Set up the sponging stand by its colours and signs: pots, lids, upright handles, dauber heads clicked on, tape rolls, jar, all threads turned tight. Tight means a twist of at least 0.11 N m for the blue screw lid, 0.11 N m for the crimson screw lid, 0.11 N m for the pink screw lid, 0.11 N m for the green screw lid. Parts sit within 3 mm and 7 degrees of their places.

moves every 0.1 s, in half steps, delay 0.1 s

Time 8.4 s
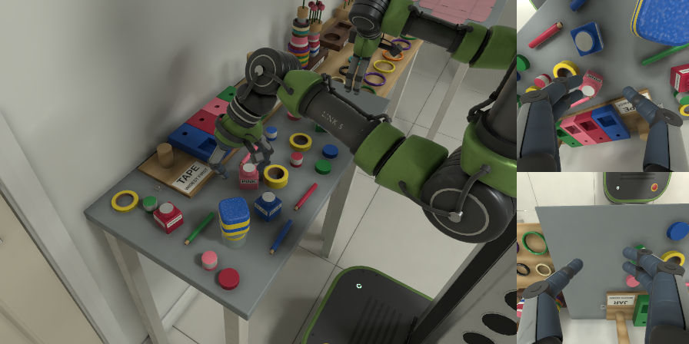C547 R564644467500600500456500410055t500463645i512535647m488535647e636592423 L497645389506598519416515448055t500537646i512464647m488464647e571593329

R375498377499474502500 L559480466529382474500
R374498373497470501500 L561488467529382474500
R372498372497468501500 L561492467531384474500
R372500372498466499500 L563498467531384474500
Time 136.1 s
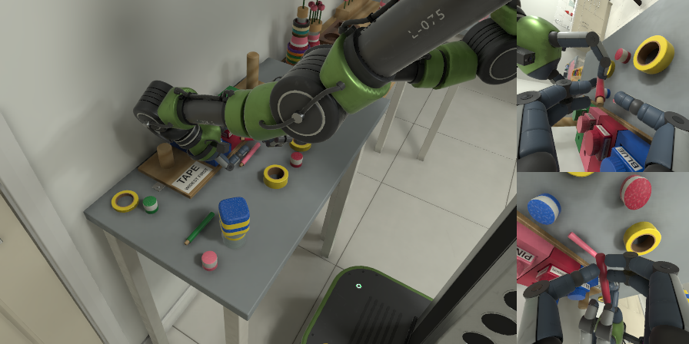C547 R508656423470594484547500412006t500488627i512510629m488511630e619596425 L498652418582534546488588455023t500521630i512480631m488480631e522580360

L503498497t500495500i500505500m500505500
L503498499502498501500t500495500i500505500m500505500
Lt500495500i500505500m500505500
Lt500495500i500505500m500505500
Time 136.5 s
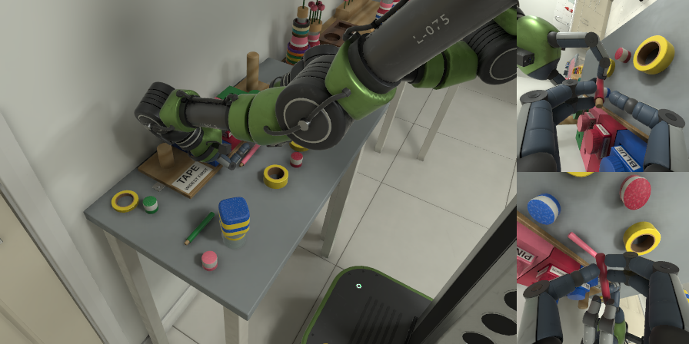C547 R508656423470594484547500412006t500488627i512510629m488511630e619596425 L498651418581535547488589455011t500514630i512486631m488486631e523581359

Lt500495500i500505500m500505500
Lt500495500i500505500m500505500
Lt500495500i500505500m500505500
Lt500500499i500500499m500505500
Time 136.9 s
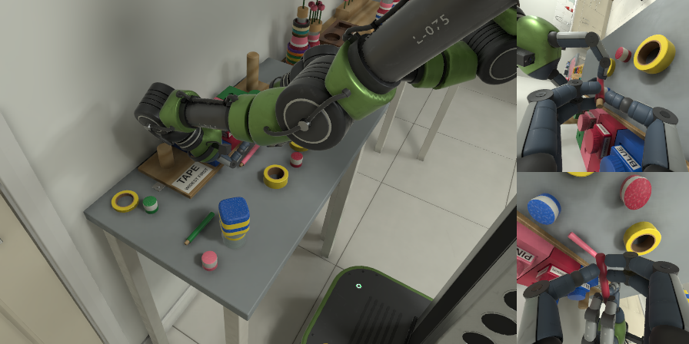C547 R508656423470594484547500412006t500488627i512510629m488511630e619596425 L498651418581534547488589456001t500509630i512491631m488491631e523581359

Lt500499499i500501499m500501499
Lt500498498i500502498m500501498
hold
Rt500504498i500496498m500496498 Li500502499
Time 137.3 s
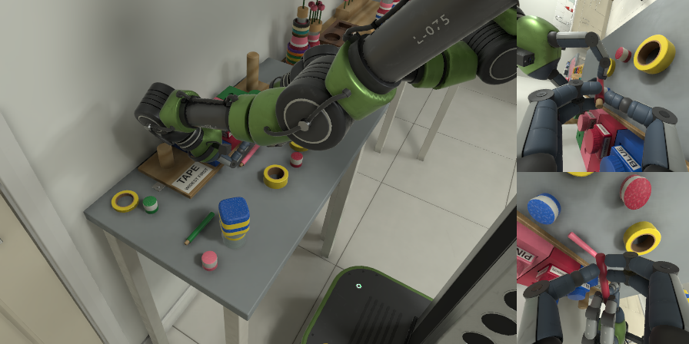C547 R508656423470594484547500412006t500488627i512510629m488511630e619596425 L498651418581534547488589456001t500509629i512490630m488492630e523581359

Rt500500501i500499500m500499500
Rt500498500i500501500m500501500
Rt500497500i500503500m500503500
Rt500497499i500504499m500504499
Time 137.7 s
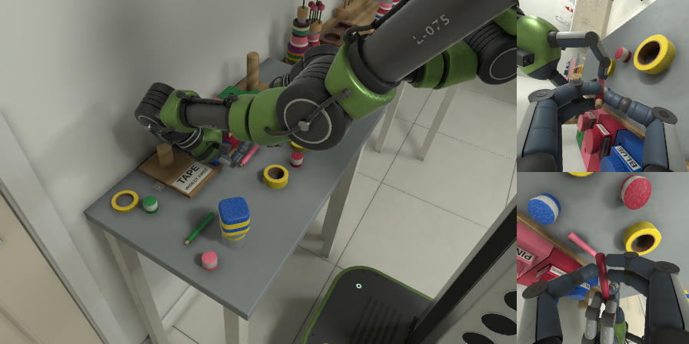C547 R508656423470594484547500412009t500485628i512512630m488512630e619596425 L498652418581534547488589456001t500509629i512490630m488492630e523581359

Rt500493500i500508500m500508500
Rt500495501i500508501
Rt500496502
Rm500503501
